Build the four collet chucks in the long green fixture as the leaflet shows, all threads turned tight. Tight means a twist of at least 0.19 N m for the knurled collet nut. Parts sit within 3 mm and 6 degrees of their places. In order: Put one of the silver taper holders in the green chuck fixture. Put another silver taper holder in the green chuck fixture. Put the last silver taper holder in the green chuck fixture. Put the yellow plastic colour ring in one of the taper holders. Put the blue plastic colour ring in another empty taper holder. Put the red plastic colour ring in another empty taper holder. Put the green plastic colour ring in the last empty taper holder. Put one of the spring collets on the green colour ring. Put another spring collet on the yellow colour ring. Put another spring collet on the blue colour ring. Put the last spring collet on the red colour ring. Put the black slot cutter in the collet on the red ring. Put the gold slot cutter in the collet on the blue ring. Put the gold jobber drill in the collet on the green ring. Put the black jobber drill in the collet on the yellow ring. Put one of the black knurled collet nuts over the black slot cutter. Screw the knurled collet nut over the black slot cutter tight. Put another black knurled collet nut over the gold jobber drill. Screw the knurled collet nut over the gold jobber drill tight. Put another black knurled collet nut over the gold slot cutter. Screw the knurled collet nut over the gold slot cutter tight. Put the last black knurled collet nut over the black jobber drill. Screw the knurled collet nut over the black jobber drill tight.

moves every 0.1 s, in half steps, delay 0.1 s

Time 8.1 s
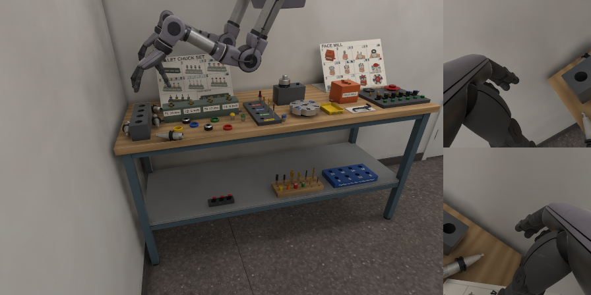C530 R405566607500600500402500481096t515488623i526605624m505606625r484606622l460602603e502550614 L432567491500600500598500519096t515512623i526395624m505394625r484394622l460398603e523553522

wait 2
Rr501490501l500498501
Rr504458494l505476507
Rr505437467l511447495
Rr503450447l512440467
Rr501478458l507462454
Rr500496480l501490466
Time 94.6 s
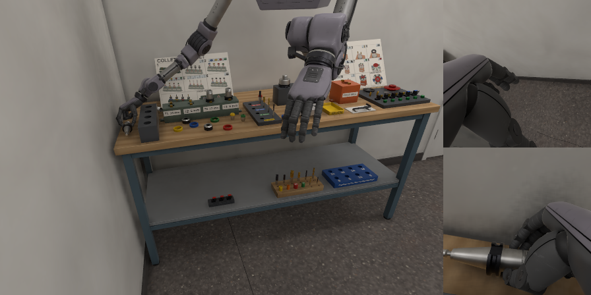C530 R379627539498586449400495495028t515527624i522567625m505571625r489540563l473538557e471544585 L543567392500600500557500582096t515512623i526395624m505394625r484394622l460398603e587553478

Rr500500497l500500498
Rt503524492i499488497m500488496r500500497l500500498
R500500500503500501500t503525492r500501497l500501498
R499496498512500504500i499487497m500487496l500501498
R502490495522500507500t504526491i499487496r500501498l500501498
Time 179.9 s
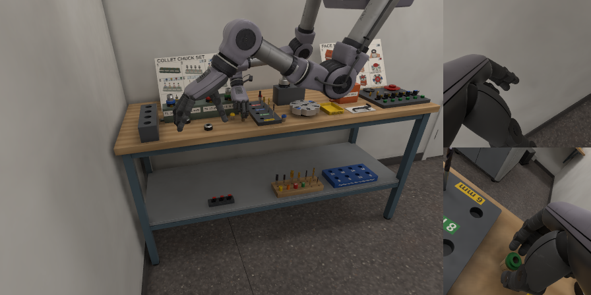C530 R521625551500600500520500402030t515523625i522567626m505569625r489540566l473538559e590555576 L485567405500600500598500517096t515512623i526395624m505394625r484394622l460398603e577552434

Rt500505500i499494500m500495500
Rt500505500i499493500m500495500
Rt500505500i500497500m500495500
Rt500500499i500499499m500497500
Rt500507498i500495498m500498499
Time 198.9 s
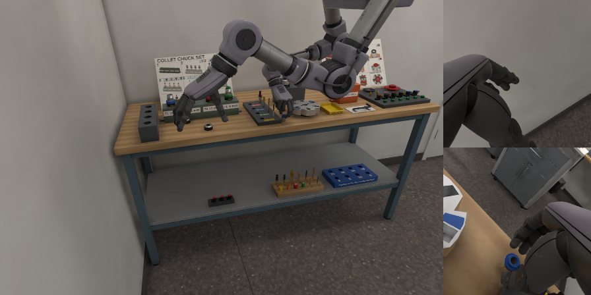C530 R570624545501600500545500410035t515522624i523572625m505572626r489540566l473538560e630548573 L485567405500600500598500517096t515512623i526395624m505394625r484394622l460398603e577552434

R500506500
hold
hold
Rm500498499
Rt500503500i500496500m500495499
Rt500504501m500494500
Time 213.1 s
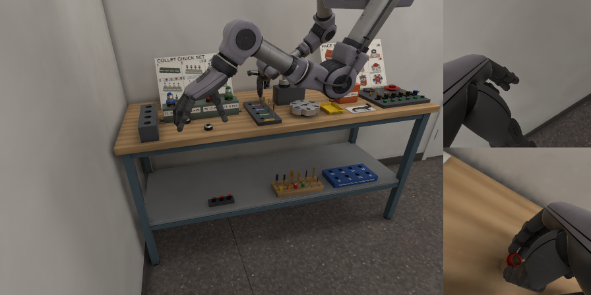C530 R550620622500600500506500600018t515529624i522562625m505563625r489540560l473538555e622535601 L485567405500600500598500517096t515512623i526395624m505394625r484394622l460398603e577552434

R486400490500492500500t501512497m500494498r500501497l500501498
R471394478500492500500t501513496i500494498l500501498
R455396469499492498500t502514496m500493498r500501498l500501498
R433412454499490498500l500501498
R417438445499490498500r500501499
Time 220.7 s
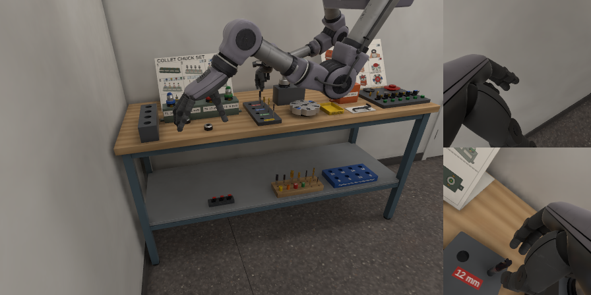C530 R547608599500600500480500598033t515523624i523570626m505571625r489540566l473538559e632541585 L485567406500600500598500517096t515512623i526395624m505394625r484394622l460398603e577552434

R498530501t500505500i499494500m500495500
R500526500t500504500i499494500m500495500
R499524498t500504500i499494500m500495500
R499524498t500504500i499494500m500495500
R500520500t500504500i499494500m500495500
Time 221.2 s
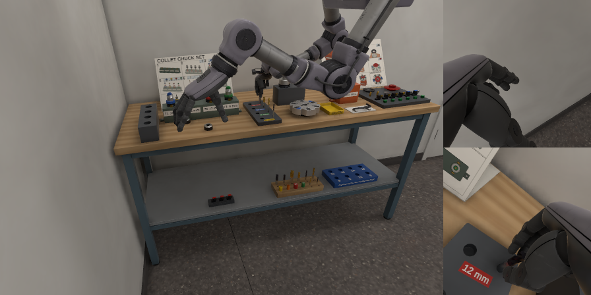C530 R546617598500600500480500598016t515530624i522560626m505562625r489540566l473538559e630545579 L485567405500600500598500517096t515512623i526395624m505394625r484394622l460398603e577552434

R500512500t500504500i499494500m500495500
R500504500t500505500i499493500m500495500
Rt499505500m500495500
Rt499505500i500497499m500495500
Rt500504498i500496498m500498499r500500499
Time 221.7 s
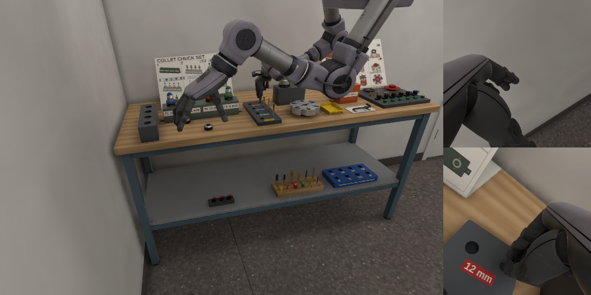C530 R546618598500600500480500598005t515534625i521553626m505556626r489540566l473538559e630546579 L485567406500600500598500517096t515512623i526395624m505394625r484394622l460398603e577552434

Rt501510496i500494497m500497497r500500497l500500498
Rt502512496i499493498m500496497
Rm500495497r500500497l500500497
R500496500r500500497
R500476500m500494497r500500497l500500498
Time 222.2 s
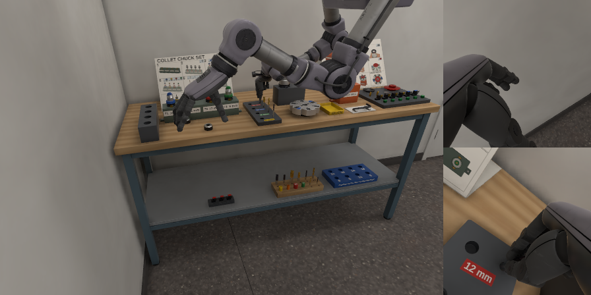C530 R546618598500600500480500598003t515536624i521551626m505556625r489540562l473538556e630546579 L485567405500600500598500517096t515512623i526395624m505394625r484394622l460398603e577552434

R500450500r500500497l500500498
R496420501500496500500
R489396498500492500500t501511496r500501497l500501498
R476384494500492500500t501512496i500494497m500493497l500501498
R461382486500490500500r500501498l500501498
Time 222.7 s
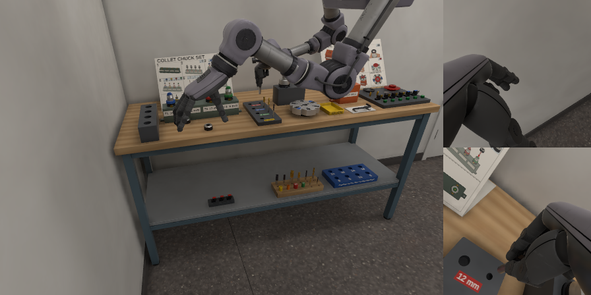C530 R545599598499600500477500597002t515537624i521551626m505556625r488541558l473538554e631540588 L485567406500600500598500517096t515512623i526395624m505394625r484394622l460398603e577552434

R437392478499490498500r500501499l500501498
R415414469499490498500
R395444463500490500500
R383470457500490500500r500501499l500501499
R380488456500490500500
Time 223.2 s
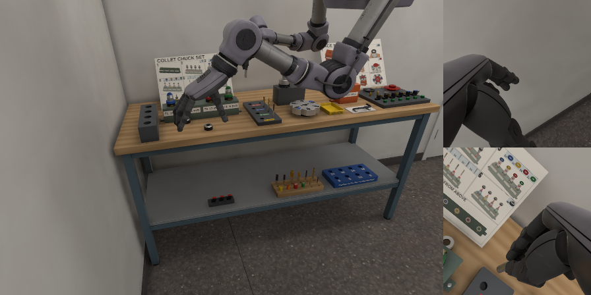C530 R520575589500600500467500594002t515537624i521551625m505556625r488542557l472540551e605552583 L485567405500600500598500517096t515512623i526395624m505394625r484394622l460398603e577552434

R376496455500490500500
R381500460502490499500
R388504459503490501500
R402506465501492502500
R420508473501494502500
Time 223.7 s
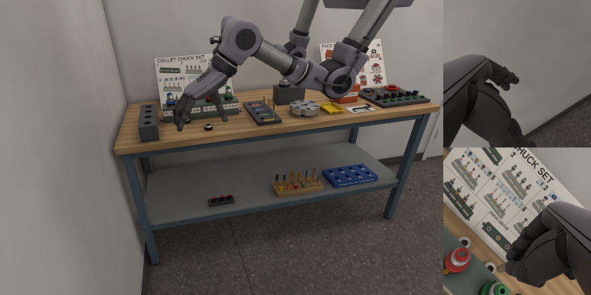C530 R488575578501600500459501591002t515537624i521551625m505556625r488543556l472540551e574557558 L485567405500600500598500517096t515512623i526395624m505394625r484394622l460398603e577552434

R442514480501496502500
R459518485501496502500
R478514493
hold
hold
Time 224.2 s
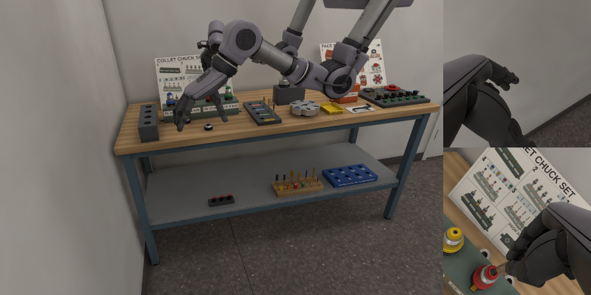C530 R478578575500600500456500590002t515537624i521551625m505556625r488543556l472540551e567556553 L485567405500600500598500517096t515512623i526395624m505394625r484394622l460398603e577552434

Ri500496499
hold
hold
R498510501497500499500
R496520501497500497500
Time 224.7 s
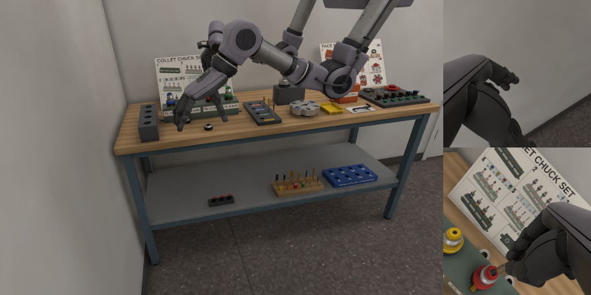C530 R478578575500600500456500590002t515537624i521551626m505556625r488543556l472540551e567556553 L485567405500600500598500517096t515512623i526395624m505394625r484394622l460398603e577552434

R496522501496500495500
R496520501
R498512501499500498500
hold
R500500500
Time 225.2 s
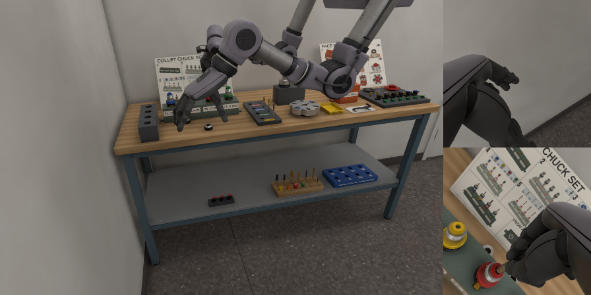C530 R478583575503600498456504590002t515537624i521551626m505556625r488543556l472540551e566556554 L485567405500600500598500517096t515512623i526395624m505394625r484394622l460398603e577552434

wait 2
R500504500499500498500
R500508500
R500510500m500492496
R500512500
R502498499
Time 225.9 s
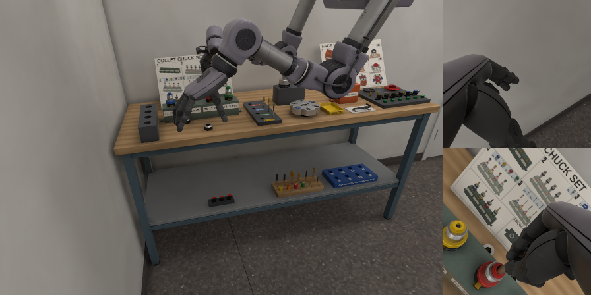C530 R477584575504600497456504590002t515537624i521551626m505556625r488543556l472540551e566556554 L484567406500600500598500517096t515512623i526395624m505394625r484394622l460398603e577552434

hold
hold
hold
hold
hold
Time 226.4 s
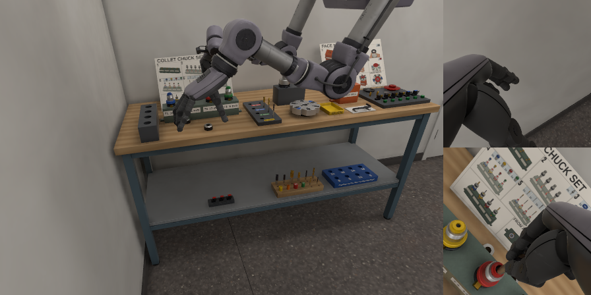C530 R478584575504600497456504590002t516537624i521551626m505556625r488543556l472540551e566556554 L485567405500600500598500517096t515512623i526395624m505394625r484394622l460398603e577552434

R500496500
R500494500
hold
hold
hold
R500498500501500504500
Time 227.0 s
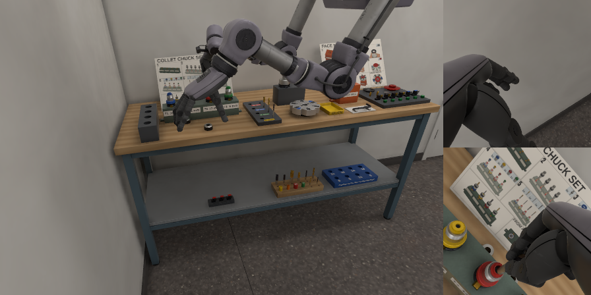C530 R478583575504600497456504590002t516537624i521551626m505556625r488543556l472540551e566556554 L485567405500600500598500517096t515512623i526395624m505394625r484394622l460398603e577552434

R502498499504500511500
R503502497504500511500
R501506497
R498510501
R499510503
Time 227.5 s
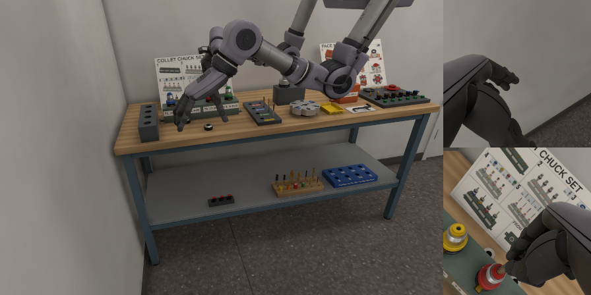C530 R478584575498600499456500590002t516537624i521551626m505556625r488543556l472540551e569557553 L485567405500600500598500517096t515512623i526395624m505394625r484394622l460398603e577552434

R500510500
R500510500
R500510500
R500510500
R500508500
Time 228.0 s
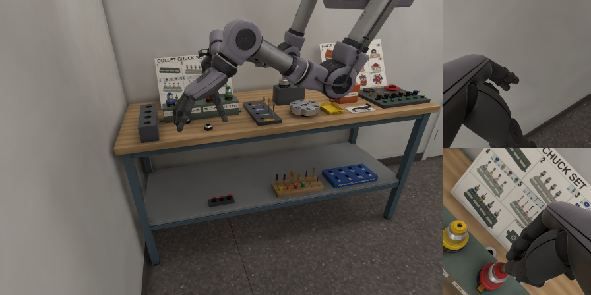C530 R478587575498600499456500590002t516537624i521551626m505556625r488543556l472540551e570557553 L485567405500600500598500517096t515512623i526395624m505394625r484394622l460398603e577552434

R500508500
R500510500
R500510500
R500510500
R500510500
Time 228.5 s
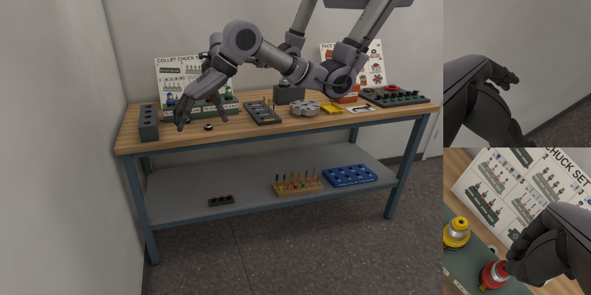C530 R478590575498600499456500590002t516537624i521551626m505556625r488543556l472540551e570557553 L485567405500600500598500517096t515512623i526395624m505394625r484394622l460398603e577552434

R500510500
R500510500
R500508500
hold
hold
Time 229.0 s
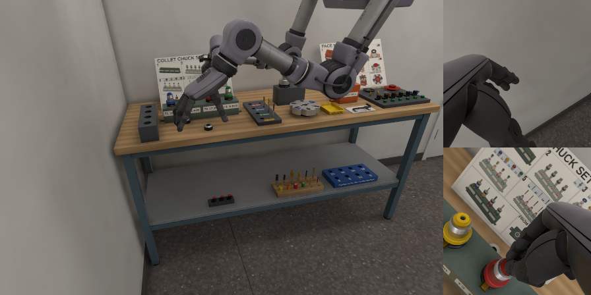C530 R478592575498600499456500590002t516537624i521551626m505556625r488543556l472540551e571557553 L485567405500600500598500517096t515512623i526395624m505394625r484394622l460398603e577552434

hold
Rt500506498i500498499m500496498
Rt500499500i500499500m500499500
Ri500501500m500501500
R500498500
R500490500t500500499i500502500m500501500
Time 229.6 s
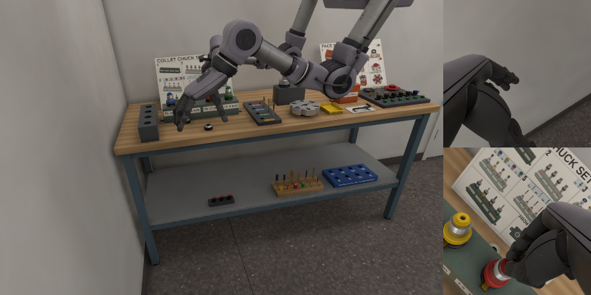C530 R478592575498600499456500590005t516535624i521552626m505557625r488543556l472540551e571557553 L485567405500600500598500517096t515512623i526395624m505394625r484394622l460398603e577552434

R500480500t500499500i500502500m500501500
R500468500t500495500i501505500m500505500
R500460500t500491500i501512500m500508499r500498505l500499504
R498458501t500489500i501515500m500511500r500499505l501497505
R498462501t500493500i501512500m500507500r500499505l501498506
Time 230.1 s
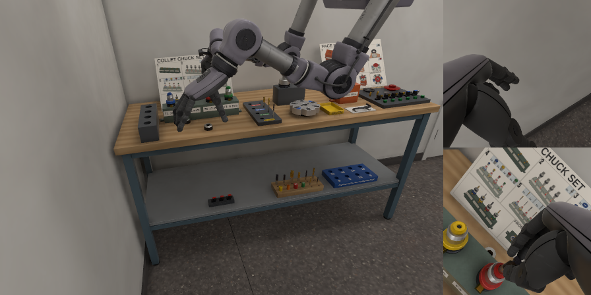C530 R478585575498600499456499590019t516529624i522560625m505564625r488541558l472539553e570557553 L485567405500600500598500517096t515512623i526395624m505394625r484394622l460398603e577552434

R500476500r500499505l500499504
Rt499500500r500499505l500500503
Rl500500502
hold
R503498501t500499500i500501500m500501500l500500501
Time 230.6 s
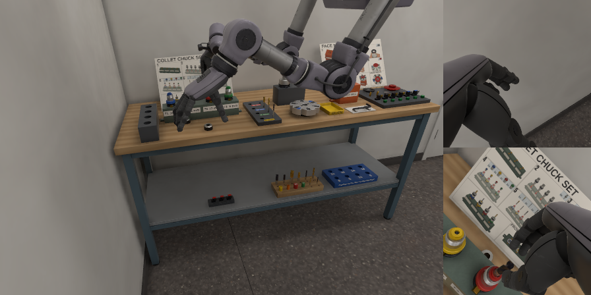C530 R478580575498600499456500590030t515524624i522569625m505569625r489540565l473538559e568556554 L485567405500600500598500517096t515512623i526395624m505394625r484394622l460398603e577552434

R522488503
R546478505
R575480507
R597488510
R616496510
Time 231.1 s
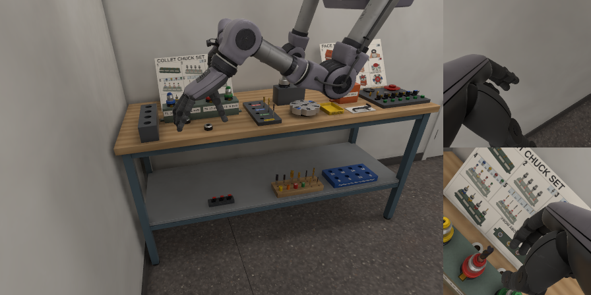C530 R493576576497600500456499590032t515523624i523570625m505570625r489540566l473538560e581559558 L484567405500600500599500517096t515512623i526395624m505394625r484394622l460398603e577552434

R620500510499500498500
R623500511
R626502512
R626512512
R620524510501500497500
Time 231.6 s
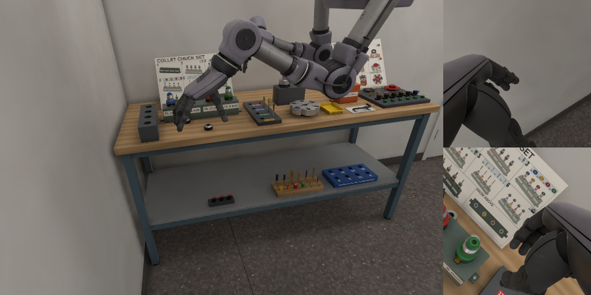C530 R524576579498600500456499590032t515523624i523570625m505570625r489540566l473538560e609557565 L485567405500600500599500517096t515512623i526395624m505394625r484394622l460398603e577552434

R610550510
R592574507499500498500
R564586507
R540588505499500498500
R522576501
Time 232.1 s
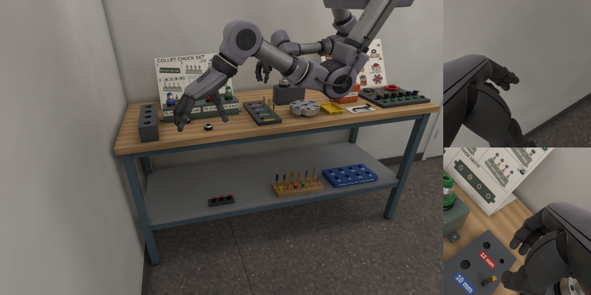C530 R549596581500600500456500590032t515523624i523570625m505570625r489540566l473538560e642543566 L485567405500600500598500517096t515512623i526395624m505394625r484394622l460398603e577552434

R511560500
R504546501
R502536499
R500518500
R500506500
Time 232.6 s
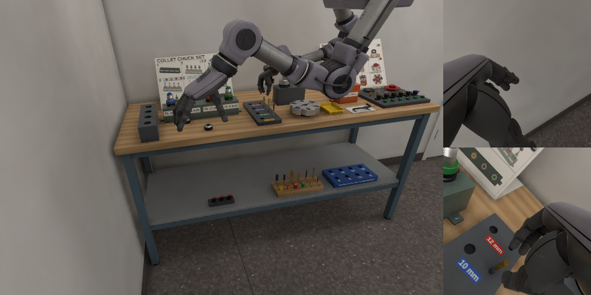C530 R551608581500600500456500590032t515523624i523570625m505570625r489540566l473538560e642544564 L485567405500600500598500517096t515512623i526395624m505394625r484394622l460398603e577552434

hold
hold
R498514501t500501500i500498500m500499500
R496528501t500504500i499494500m500495500
R496528499
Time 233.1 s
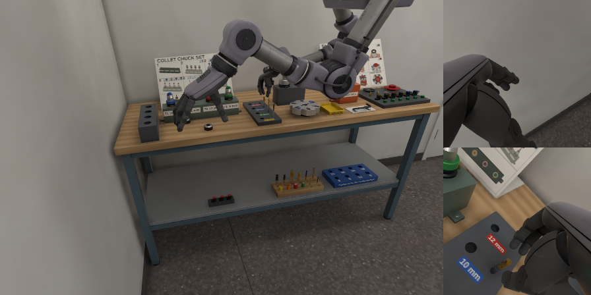C530 R550610581500600500456500590031t515523624i522569626m505570625r489540566l473538560e642544564 L485567405500600500598500517096t515512623i526395624m505394625r484394622l460398603e577552434

R498524501t500504500i499494500m500495500
R500520500t500503500i499494500m500495500
R500520500t500503500i499494499m500495500
R500518500t500503500i499494499m500495500
R500518500t500504500i500495500m500495500
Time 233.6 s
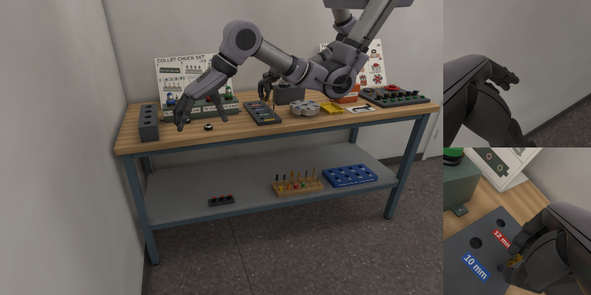C530 R550616581500600500456500590016t515529624i522559625m505561625r489540566l473538560e640545563 L485567405500600500598500517096t515512623i526395624m505394625r484394622l460398603e577552434

Rt500504500m500495500
Rt500504500i500496500m500495500
R500500500t500504500i499495500m500495500
Rt500504500m500495500
Rt500501500i500499500m500499500
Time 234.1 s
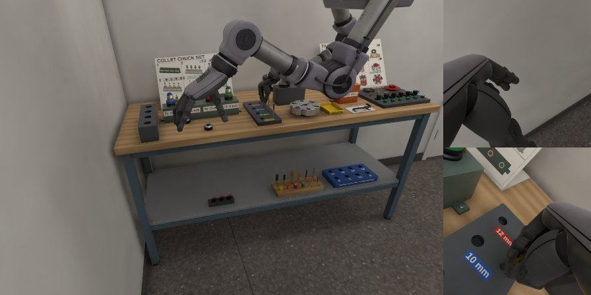C530 R550618581500600500456500590004t515534624i521553626m505553626r489540566l473538560e640546562 L485567405500600500598500517096t515512623i526395624m505394625r484394622l460398603e577552434

Rt501505498i500498498m500498498l500500499
Rt501510497i500496498m500496497r500500497l500500497
Rt501513496i500494498m500495497
R500496500t501511497r500500497
R500478500i499493497m500494497r500500497l500500498
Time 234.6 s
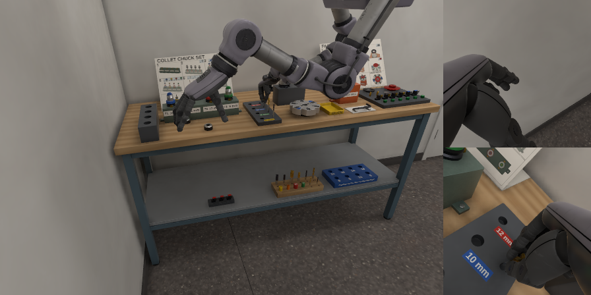C530 R550618581500600500456500590001t515537624i521552625m505553625r489540563l473538557e640546562 L485567405500600500598500517096t515512623i526395624m505394625r484394622l460398603e577552434

R500456500l500500498
R497428499500496500500r500500497l500500498
R494402500499492498500t500507498i500496499m500496499r500501497l500500498
R485388499501490497500t500508498l500501498
R478386497502488499500t500509497i500495498m500495498r500501498l500501498
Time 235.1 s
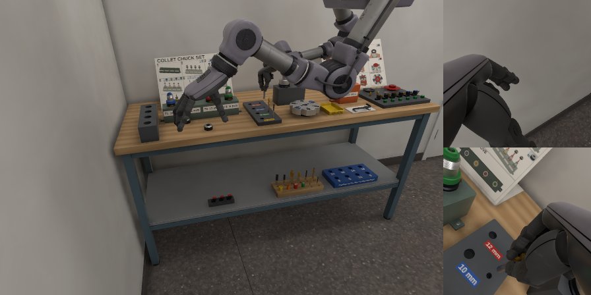C530 R549599581500600500452500588002t515536624i521552625m505553625r488541559l473538554e642543566 L485567405500600500598500517096t515512623i526395624m505394625r484394622l460398603e577552434

R462386494500488500500t501511497i500494498m500494497r500501498l500501498
R447394494500490500500t501511496
R425410491500488500500r500501499l500501499
R405430485500488500500r500501499
R388456485499488498500l500501499
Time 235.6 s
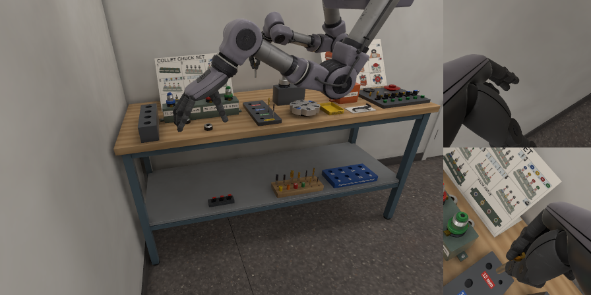C530 R535572579500600500443500582001t515537624i521552625m505553625r488542556l472539551e629548573 L485567405500600500598500517096t515512623i526395624m505394625r484394622l460398603e577552434

R381480483499488498500
R380492486500488500500
R381500483501490502500
R379502484501490502500
R379500482501488502500
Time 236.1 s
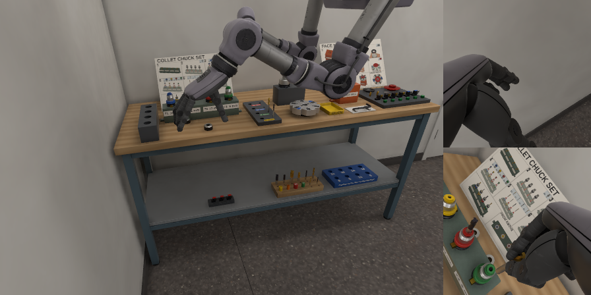C530 R502568575501600500434501575001t515537624i521552625m505553625r488543556l472540551e592558566 L485567406500600500598500517096t515512623i526395624m505394625r484394622l460398603e577552434

R378500484501488502500
R379502484501488502500
R381502483501488502500
R379502482501488502500
R377502482501488502500
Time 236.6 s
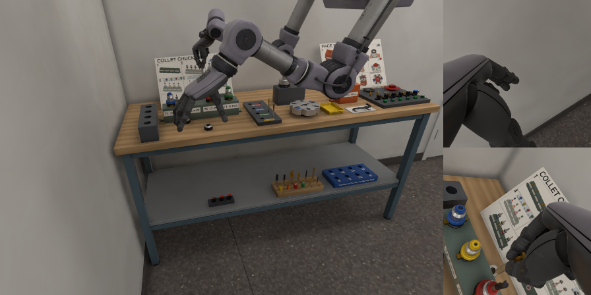C530 R465567570501600500425501566001t515537624i521552625m505553625r488543556l472540551e557552554 L485567405500600500598500517096t515512623i526395624m505394625r484394622l460398603e577552434

R379504484501490502500
R384512484501490502500
R395520485499490503500
R412532487499490504500t500510497m500493496
R433540490501492504500
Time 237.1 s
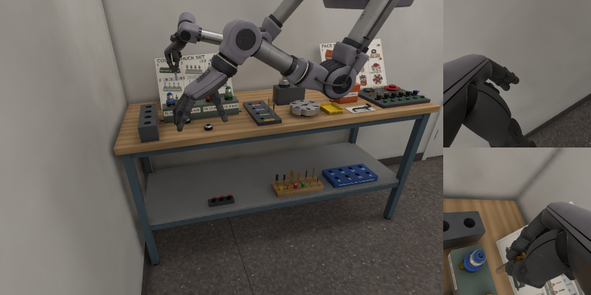C530 R437570567502600499420502559001t515537624i521552625m505553625r488543556l472540551e538540549 L485567405500600500598500517096t515512623i526395624m505394625r484394622l460398603e577552434

R462544494501494502500
R482540498
R496528499501498502500
hold
hold
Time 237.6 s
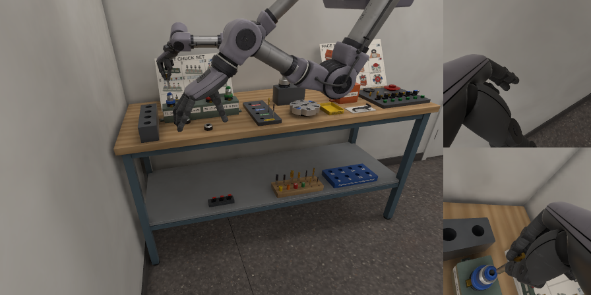C530 R429578566501600500417501556001t515536624i521552625m505553625r488543556l472540551e531533546 L485567405500600500598500517096t515512623i526395624m505394625r484394622l460398603e577552434

hold
hold
hold
R498508501496500501500
R498516501494500502500
R498520501494500502500
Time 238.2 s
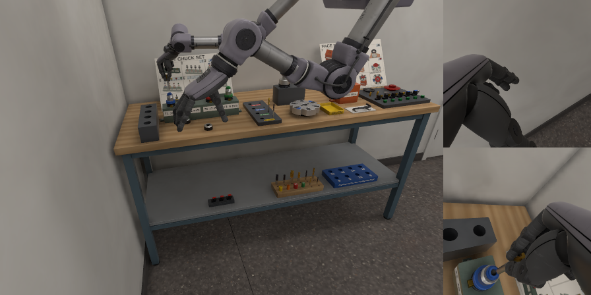C530 R429581566500600498417501556001t515536624i521552625m505553625r488543556l472540551e531534547 L485567405500600500598500517096t515512623i526395624m505394625r484394622l460398603e577552434

R498518501
R498510501499500503500
hold
hold
hold
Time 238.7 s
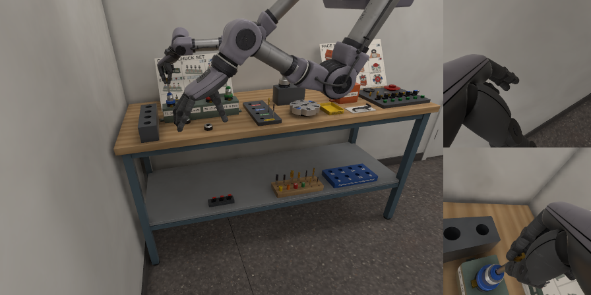C530 R429583565499600496417501556001t515536624i521552625m505553625r488543556l472540551e532534547 L485567405500600500598500517096t515512623i526395624m505394625r484394622l460398603e577552434

hold
R498500501499500498500
hold
R498504501
R500510500
R502510499
R500510500
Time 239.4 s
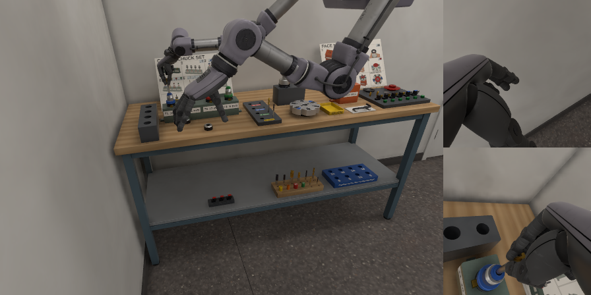C530 R429584566499600496417502556001t515536624i521552625m505553625r488543556l472540551e531533547 L485567405500600500598500517096t515512623i526395624m505394625r484394622l460398603e577552434

R500510500
R500508500
R500510500
R500512500
R500510500
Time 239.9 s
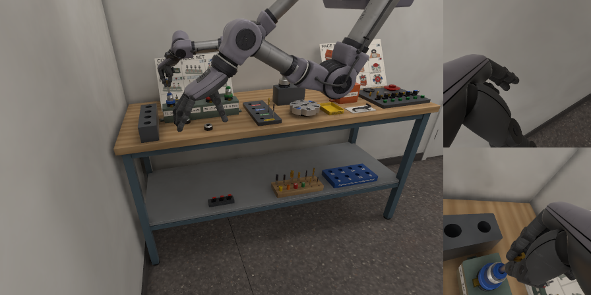C530 R429587566500600496417502556001t515536624i521551625m505553625r488543556l472540551e531533547 L485567405500600500598500517096t515512623i526395624m505394625r484394622l460398603e577552434

R500508500
R500510500
R500512500
R500510500
R500510500
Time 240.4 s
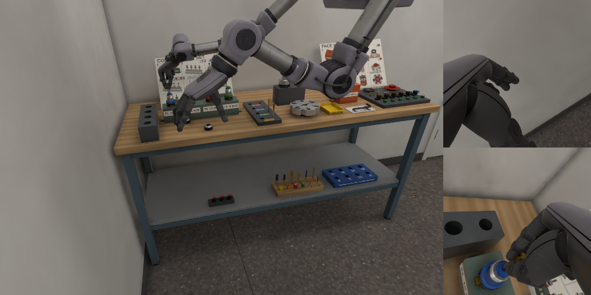C530 R429590566500600496417502556001t515536624i521551625m505553625r488543556l472540551e530533547 L485567405500600500598500517096t515512623i526395624m505394625r484394622l460398603e577552434

R500510500
R500508500
R500504500
hold
hold
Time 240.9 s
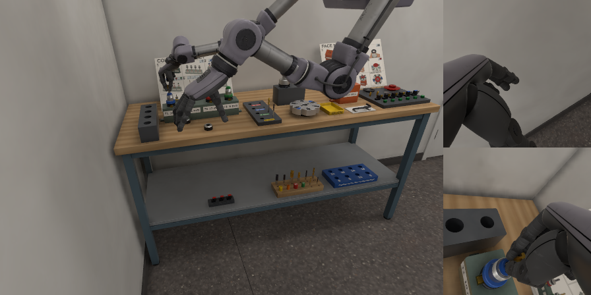C530 R429592565499600496417502556001t515536624i521551625m505553625r488543556l472540551e530533547 L485567405500600500598500517096t515512623i526395624m505394625r484394622l460398603e577552434

Rt500508497i500496498m500496498
Rt500503499i500499499m500499499
Rt500499500i500501500m500501500
R498498501
R498488501t500499500i500501500m500501500
R500474500t500499500i500501500
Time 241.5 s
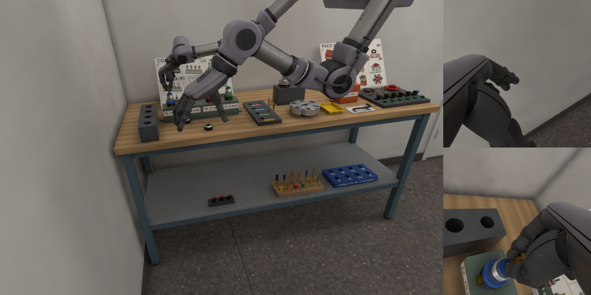C530 R429591565499600496417502556005t515534624i521553625m505554625r488543556l472540551e530532547 L485567405500600500598500517096t515512623i526395624m505394625r484394622l460398603e577552434

R501462502t500497500i500503500m500503500
R501458502t500493500i501508500m500508500r500499503l500499502
R500472500t500491500i501513500m500512500r500499505l500499504
Rt500492500i501512500m500511500r500499505l500499505
Rt500496500r500499506l500499505
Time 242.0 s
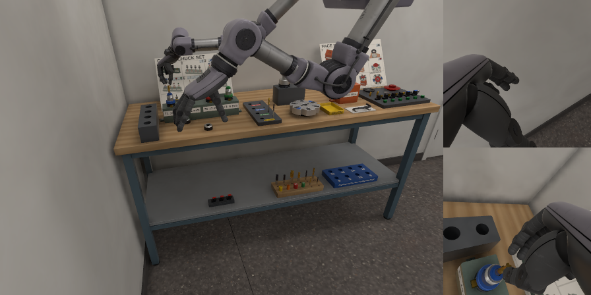C530 R429583566499600496417502556022t515526624i522563625m505564625r488542559l473539553e531533547 L485567405500600500598500517096t515512623i526395624m505394625r484394622l460398603e577552434

Rt500499500r500499505l500499504
R502496499i500502500r500499504l500499503
R522486501m500501500
R547478500500498500500l500500501
R578482500499496498500l500500501
